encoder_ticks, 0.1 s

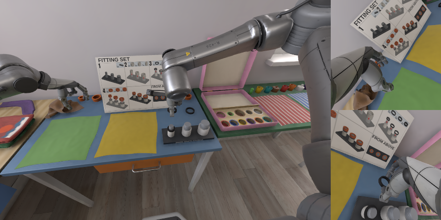R joints 109 52 -98 116 -110 77 -71, 557 -103 860, 1 0 -100, 95 -30 0, 19, tips 16 26 122, 18 73 123, 7 48 70, -11 46 62. L joints 59 81 -51 113 83 -57 19, 652 342 883, 0 0 -100, -87 50 0, 67, tips 12 -10 134, 26 -93 136, 7 -93 135, -11 -44 71. Torso joints 544. Base. Head -8 42. Camera 138 -10 1249, 73 -10 -67, -14 -99 0
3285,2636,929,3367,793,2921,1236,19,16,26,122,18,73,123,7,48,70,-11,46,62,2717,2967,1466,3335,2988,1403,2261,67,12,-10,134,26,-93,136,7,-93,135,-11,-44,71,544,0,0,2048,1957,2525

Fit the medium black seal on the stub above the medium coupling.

3288,2680,927,3429,786,2916,1226,4,15,29,121,18,69,122,7,48,70,-11,45,62,2717,2967,1466,3334,2987,1403,2261,67,11,-9,134,26,-93,136,7,-93,135,-11,-44,70,544,0,0,2048,1959,2524
